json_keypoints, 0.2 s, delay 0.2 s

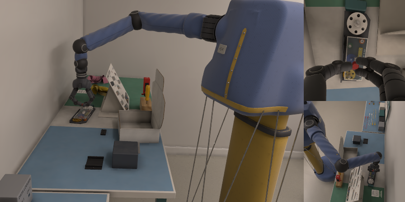R 682 -629 73, -4 1 -100, -91 42 4, 6, tips 0 -16 158, 15 12 160, -15 12 160. Camera 981 964 666, -41 -85 -32, -91 41 8
{"arm": {"points": [686.4, -630.5, 192.8, 693.8, -634.2, 72.4, 670.0, -623.3, 73.5], "thumb": [0.0, -16.4, 158.1], "index": [15.2, 12.2, 160.1], "middle": [-15.2, 12.4, 160.3]}}

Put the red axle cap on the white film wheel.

{"arm": {"points": [645.5, -716.5, 188.6, 650.8, -720.3, 68.3, 630.0, -710.7, 69.2], "thumb": [0.0, -15.1, 157.8], "index": [15.2, 10.5, 159.4], "middle": [-15.2, 10.7, 159.7]}}
